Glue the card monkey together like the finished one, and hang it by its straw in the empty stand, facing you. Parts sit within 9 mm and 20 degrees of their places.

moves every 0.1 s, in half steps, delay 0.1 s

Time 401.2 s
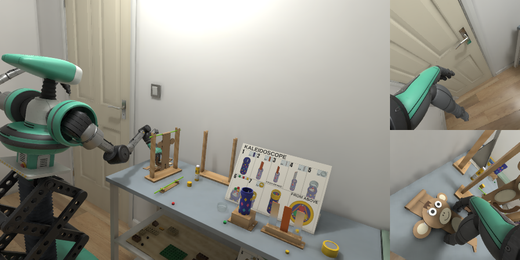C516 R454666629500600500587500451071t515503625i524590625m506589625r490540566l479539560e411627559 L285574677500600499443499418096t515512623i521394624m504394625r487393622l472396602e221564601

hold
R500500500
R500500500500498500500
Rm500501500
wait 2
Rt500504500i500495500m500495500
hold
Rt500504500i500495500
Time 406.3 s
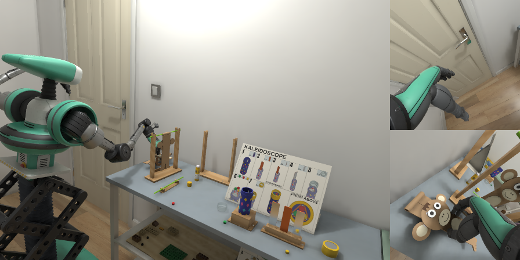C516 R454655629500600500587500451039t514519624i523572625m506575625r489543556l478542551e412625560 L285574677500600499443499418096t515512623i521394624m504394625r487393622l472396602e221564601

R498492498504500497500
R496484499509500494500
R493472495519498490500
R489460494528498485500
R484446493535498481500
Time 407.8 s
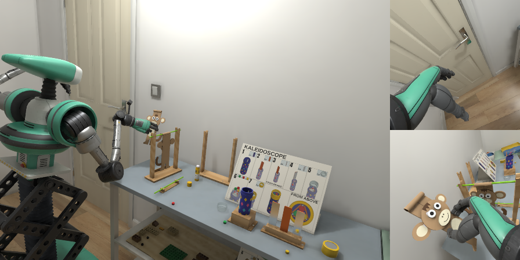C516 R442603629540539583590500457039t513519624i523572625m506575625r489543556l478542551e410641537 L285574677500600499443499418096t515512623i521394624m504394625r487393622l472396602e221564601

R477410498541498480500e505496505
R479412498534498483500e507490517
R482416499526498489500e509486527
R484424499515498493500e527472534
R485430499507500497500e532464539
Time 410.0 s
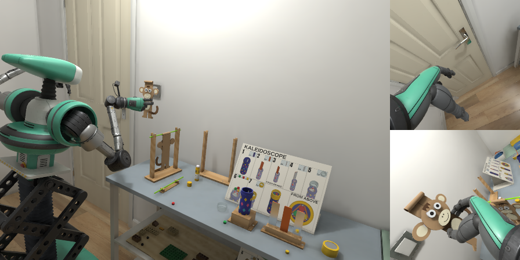C516 R434568629541509591591500458039t513519624i523572625m506575625r489543556l478542551e415632550 L285574677500600499443499418096t515512623i523394624m506394625r490460567l478462562e221564601

B500496500
B500492500
B501487500
B501482500
B501477501
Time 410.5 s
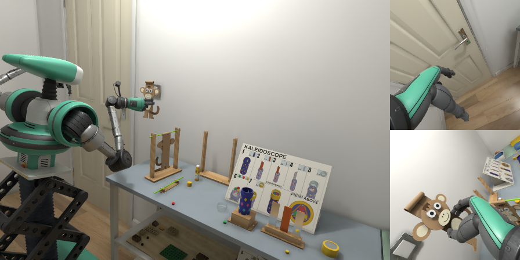C516 R436568627541509591591500458039t513519624i523572625m506575625r489543556l478542551e417632549 L287574675500600499443499418096t515512623i523394624m506394625r490460566l478461560e224564600

B501473501
B501469501
R502498498 B501465500
B501460501
B501456501
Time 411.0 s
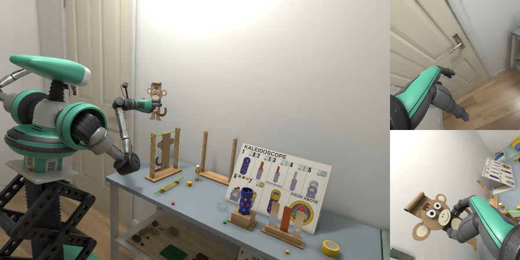C516 R451568619541509591591500459039t513519624i523572625m506575625r489543556l478542551e434631539 L301574666500600499443499418096t515512623i523394624m506394625r490460566l478461560e240564589

B502453501
B502450501
B502446501
B502443501
B502440501
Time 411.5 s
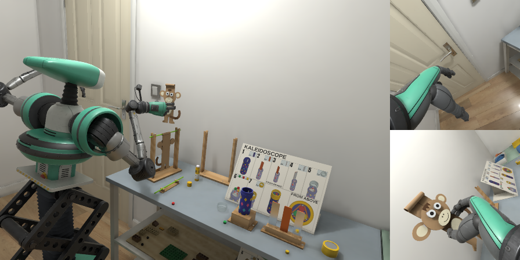C516 R470568607541509591591500459039t513519624i523572625m506575625r489543556l478542551e452631528 L321574654500600499444499417096t515512623i523394624m506394625r490460566l478461560e257564578

B502437501
B502435501
B502433502
B503431502
B503429501
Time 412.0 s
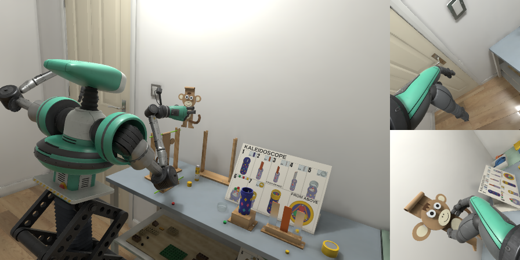C516 R501568588540509591591500460039t513519624i523572625m506575625r489543556l478542551e486631507 L352574634500600499444499417096t515512623i523394624m506394625r490460566l478461560e292564555

B503428501
B502426502
B502425502
B502425501
B503425501
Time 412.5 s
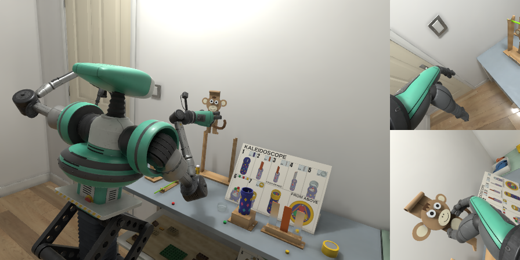C516 R531568570540509591592500460039t513519624i523572625m506575625r489543556l478542551e513631491 L381574615500600499444499417096t515512623i523394624m506394625r490460566l478461560e318564539

B503425502
B503425502
B502426501
B502427501
B503428502
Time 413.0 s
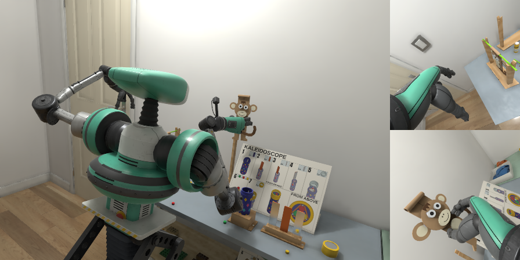C516 R568568548539509592592500460039t513519624i523572625m506575625r489543556l478542551e553631467 L417574593500600499445499417096t515512623i523394624m506394625r490460566l478461560e358564514

B503429502
B502431501
B502434501
B502436501
B502438501
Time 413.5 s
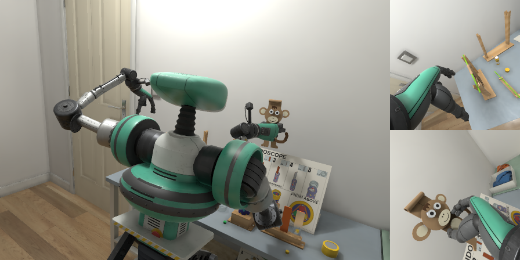C516 R599568530539509592592501461039t513519624i523572625m506575625r489543556l478542551e584631449 L448574573500600499445499416096t515512623i523394624m506394625r490460566l478461560e389564495

B502440501
B502443501
B502447501
B502451501
B502454501
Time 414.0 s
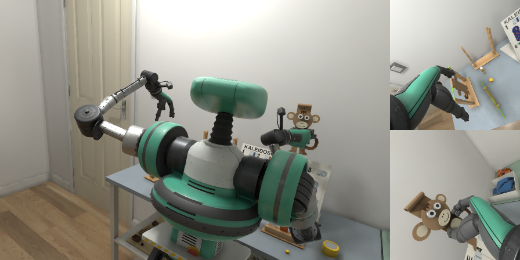C516 R622568516539509592592501461039t513519624i523572625m506575625r489543556l478542551e605631437 L472574559500600499446499416096t515512623i523394624m506394625r490460566l478461560e409564482

B502457501
B501461501
B501466501
B501470501
B501474501
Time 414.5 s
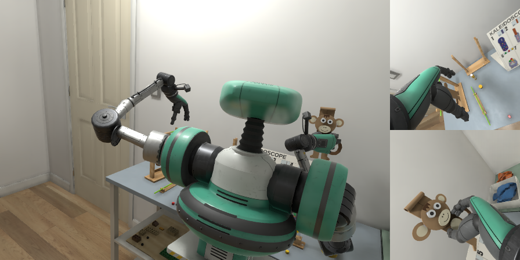C516 R642568504538509592592501462039t513519624i523572625m506575625r489543556l478542551e626631425 L491574547500600499446499416096t515512623i523394624m506394625r490460566l478461560e431564469

B501479500
B501483500
B500488500
B500492500
hold
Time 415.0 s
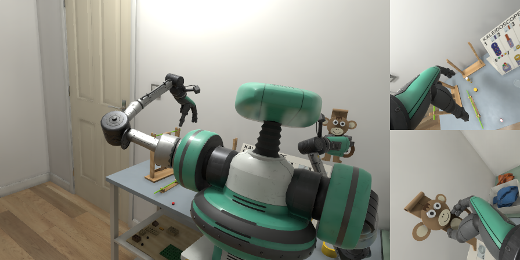C516 R650568500538509592592501462039t513519624i523572625m506575625r489543556l478542551e633631421 L499574543500600499446499416096t515512623i523394624m506394625r490460566l478461560e437564465

hold
hold
hold
L504500499
L508502500498498502500
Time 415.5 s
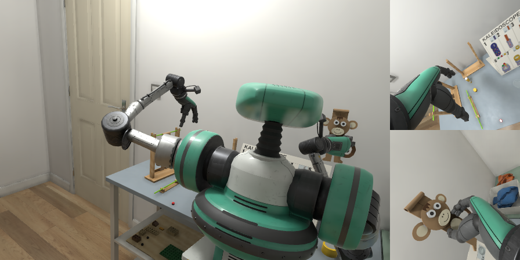C516 R650568500538509592592500462039t513519624i523572625m506575625r489543556l478542551e633631421 L499574543500600499446499416096t515512623i523394624m506394625r490460566l478461560e438564465

L513508504499498504500
L518512507497498507500e508496519
L522516508497496507500e510492522
L526520509497496507500e511496526
L530524509498496509500e511500528
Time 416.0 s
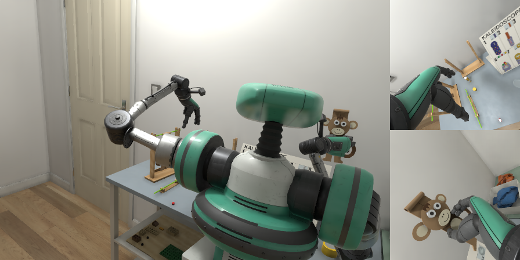C516 R650568500538509592592500462039t513519624i523572625m506575625r489543556l478542551e633632421 L503577544496600497448495415096t515512623i523394624m506394625r490460566l478461560e439564469

L534530510496494509500e515504536
L537536511495492507500e517506537
L539540511497490505500e517514537
L538544509497490505500e517520537
L536546509497488505500e520524539
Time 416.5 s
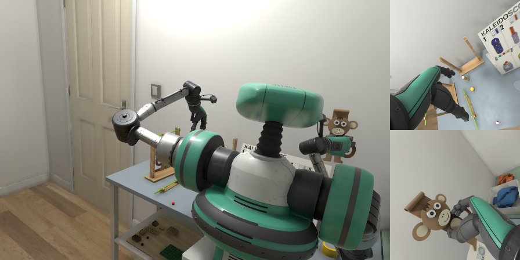C516 R650568500538509592592500462039t513519624i523572625m506575625r489543556l478542551e633632421 L512587546489599493455489412096t515512623i523394624m506394625r490460566l478461560e444566480

L534552510496484503500e517534535
L530556509498482498500e516542532
L524558508497480496500e513546524
Re500500500 L517560505497476494500e512550518
L509562504497472494500e508554511
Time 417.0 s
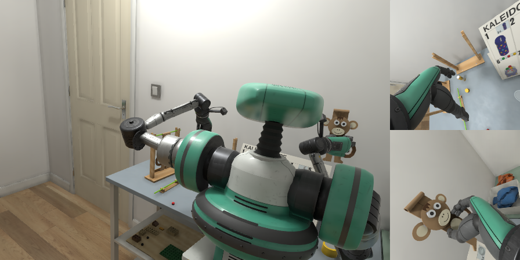C516 R650568500538509592592500462039t513519624i523572625m506575625r489543556l478542551e633632421 L520599548490599488467486407096t515512623i523394624m506394625r490460566l478461560e448574487

L496566503497466494500e504560501
L486566503497464493500e501560494
L474566501497460493500e497562484
L462564501499458494500e493558475
L451558499499456496500e490550467
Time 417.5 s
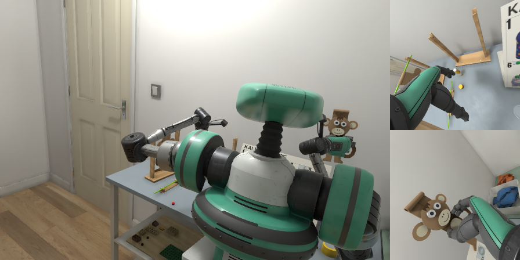C516 R650568500538509592592500462039t513519624i523572625m506575625r489543556l478542551e633632421 L518616549501599484497484401096t515512623i523394624m506394625r490460566l478461560e449590487

L440558495500454498500e486546460
L429554491502452500500e486538456
L423548490502452502500e483530452
L418542487503454504500e482524450
L415536483503456507500e482516450
